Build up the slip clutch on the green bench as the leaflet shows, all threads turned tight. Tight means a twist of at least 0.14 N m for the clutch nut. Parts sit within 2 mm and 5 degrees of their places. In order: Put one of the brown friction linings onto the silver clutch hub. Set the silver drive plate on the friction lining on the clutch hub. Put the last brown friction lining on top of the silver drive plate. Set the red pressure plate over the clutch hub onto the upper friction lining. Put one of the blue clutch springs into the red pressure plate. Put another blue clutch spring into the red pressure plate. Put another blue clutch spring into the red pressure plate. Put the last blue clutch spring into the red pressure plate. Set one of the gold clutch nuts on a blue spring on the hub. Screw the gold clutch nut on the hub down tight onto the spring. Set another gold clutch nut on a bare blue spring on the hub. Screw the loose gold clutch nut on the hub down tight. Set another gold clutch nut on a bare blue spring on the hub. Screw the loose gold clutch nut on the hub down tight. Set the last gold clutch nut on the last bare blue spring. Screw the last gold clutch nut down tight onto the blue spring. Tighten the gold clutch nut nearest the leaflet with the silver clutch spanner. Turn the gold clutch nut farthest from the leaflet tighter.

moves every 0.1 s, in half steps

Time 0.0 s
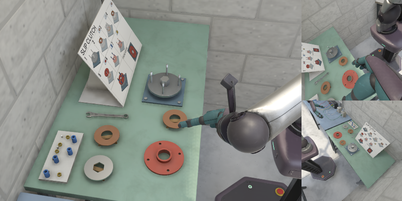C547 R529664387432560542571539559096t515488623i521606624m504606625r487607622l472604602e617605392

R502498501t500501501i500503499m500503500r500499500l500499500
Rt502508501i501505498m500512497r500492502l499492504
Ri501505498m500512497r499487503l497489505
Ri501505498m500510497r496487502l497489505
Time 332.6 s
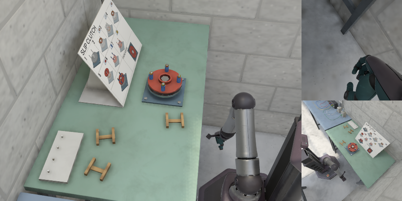C547 R602916546512597479486523596012t518527607i517566608m506543574r490540566l478539560e603775505

hold
hold
hold
R474512496506502504500
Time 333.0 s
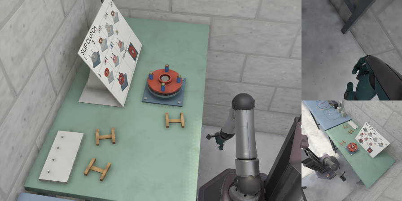C547 R602917547511597479487522597012t518527607i517566608m506543574r490540566l478539560e604776505

R446524492512502508500
R410536486521504512500
R391544484525506515500
R378550483527506516500
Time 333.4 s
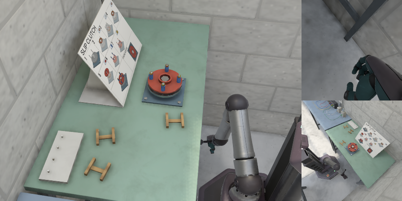C547 R590922545505599488488512598012t518527607i517566608m506543574r490540566l478539560e598781508

R375552482530506517500
R373552481530508517500
R373552481530508517500e419590524
R371550478527506516500e417590516
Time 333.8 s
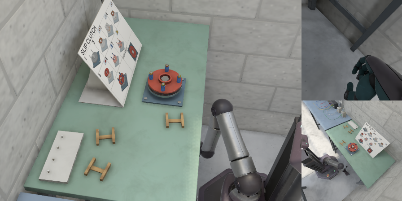C547 R565932543494600507492492599012t518527607i517566608m506543574r490540566l478539560e584794513

R372546475525506515500e415588506
R370540471e409568489
R369536468503504503500e406550473
R367530464497504497500e410534462
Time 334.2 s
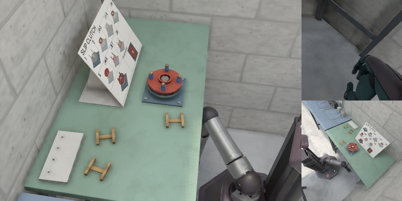C547 R542939538490598515495484599012t518527607i517566608m506543574r490540566l478539560e568806512

R366526462494504496500
R365526460492504497500
R365524460492502497500
R365524458492502497500e431538455
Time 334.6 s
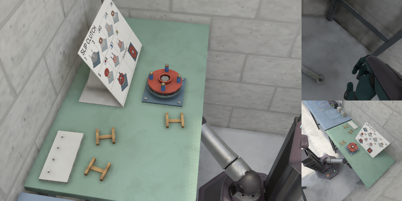C547 R522944532492599511497488599012t518527607i517566608m506543574r490540566l478539560e554812504

R365524460492502497500e440544459
R367528464491504495500e446556463
R369532474491504495500
R381538490490504493500
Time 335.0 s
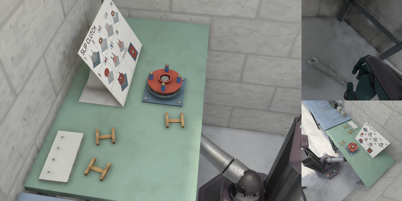C547 R497949526496600506499494600012t518527607i517566608m506543574r490540566l478539560e544820498

R399542509490504493500
R425542523490502493500
R450536530491502495500
R472522521
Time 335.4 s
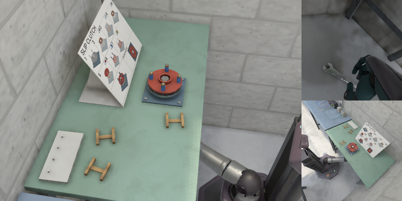C547 R484956529500600500500500600012t518527607i517566608m506543574r490540566l478539560e541834495

R488510512
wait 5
R501498502
hold
R503496501
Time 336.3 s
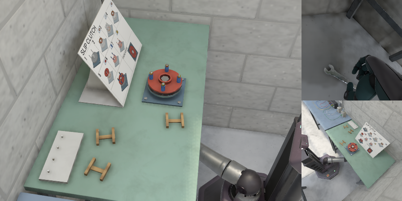C547 R483957530500600500501500600012t518527607i517566608m506543574r490540566l478539560e541836495

hold
hold
hold
R502520504504500500500
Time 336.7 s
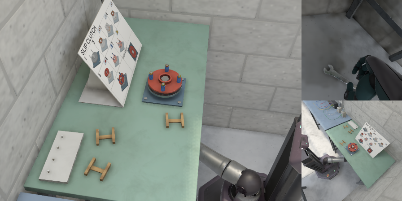C547 R484957530500600500501500600012t518527607i517566608m506543574r490540566l478539560e541836495

R503540507508500498500
R503552507511500499500
R501546506511500499500
R502528504
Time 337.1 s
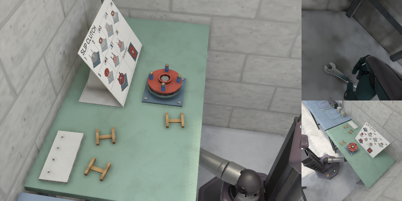C547 R484965532501600505501495600012t518527607i517566608m506543574r490540566l478539560e540844492

R501514502
hold
hold
hold
R500502500
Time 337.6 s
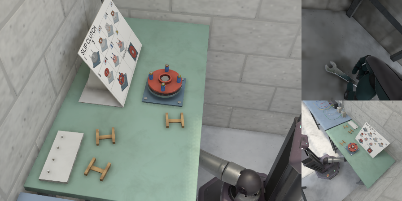C547 R484966532501600506501494600012t518527607i517566608m506543574r490540566l478539560e539846492

R499506498
R499510498
R499508498
hold
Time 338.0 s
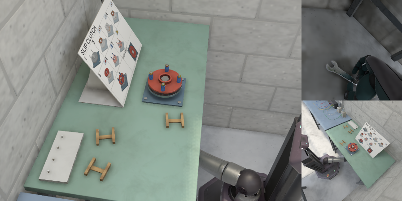C547 R484968532500600506501494600012t518527607i517566608m506543574r490540566l478539560e539848491

hold
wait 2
R501500502
R501502502
hold
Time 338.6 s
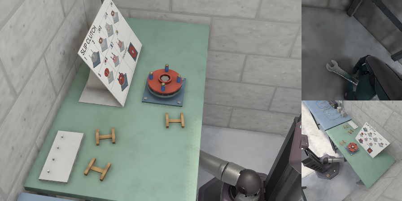C547 R484968532501600506501494600012t518527607i517566608m506543574r490540566l478539560e539848491

R500502500
hold
hold
hold
Rt500505500i501495500
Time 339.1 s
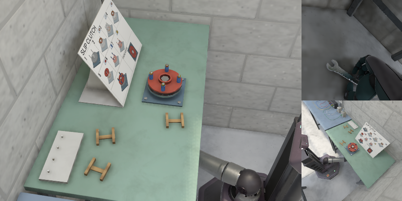C547 R484969532501600506501494600012t518527607i517566608m506543574r490540566l478539560e539849491

hold
Ri500495500
Rt500502500i500495500
Ri500495500
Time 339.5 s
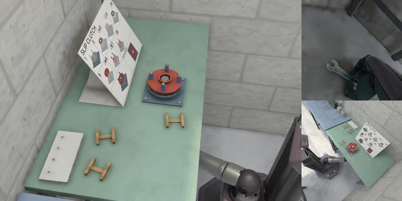C547 R484969532501600506501494600004t518532607i518560608m506543574r490540566l478539560e539849491

Rt500502500i501495500
Rt500503500i501495500
Rt500500499i500499499
R502500499t500501498i500497498m500500499r500500499l501500499
R502502499t500503497i500496497m500500497r500500497l501500497
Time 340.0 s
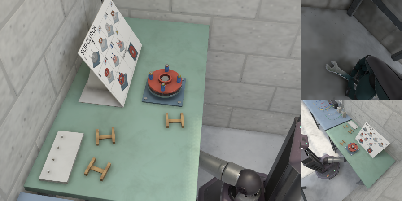C547 R484969532500600506501494600002t517533606i518557608m506543574r490540566l479539560e539848491

R502502499i501496498
R500504500t501505498i501495498m500500497r500500497
Ri501494497m500500497r500500497l500500498
Rt500506498i501493497m500500497l500500498
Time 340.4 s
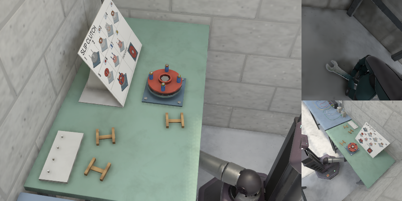C547 R484969532500600506501494600002t518533606i518558608m506543570r490540562l479539556e539849491

R500502500m500500497r500500497l501501498
Rm500500497r500500497l501501498
R502500499
Rt501506497m500500497r500501497l500500498
hold
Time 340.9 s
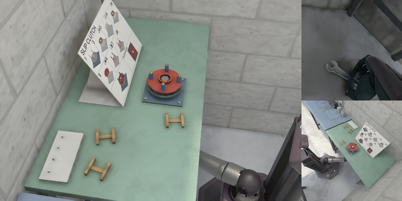C547 R484969532500600506501494600002t518533606i518557608m506543565r491541558l479540553e539848491

Rm500501498l500500498
R500502500
Rm500501498r499501499l500501499
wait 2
R500498500r500502499l500501499
R502494499
R502490499
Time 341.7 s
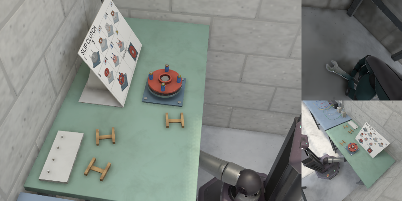C547 R484968532500600506500494600002t518533606i518557608m506545562r490543556l478542551e539848491

R500484500
R500480500
R500476500
R500472500
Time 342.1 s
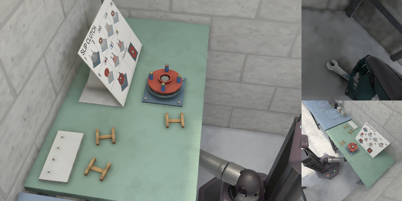C547 R484966532500600506501494600002t518534606i518557609m506545562r490543555l478542551e539845492

R500470500
R500468500
R500468500
R500476500
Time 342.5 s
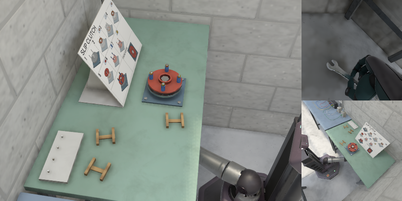C547 R484961532500600506501494600002t518534606i518557609m506545562r490543555l478542551e539840493

hold
hold
hold
R520488500
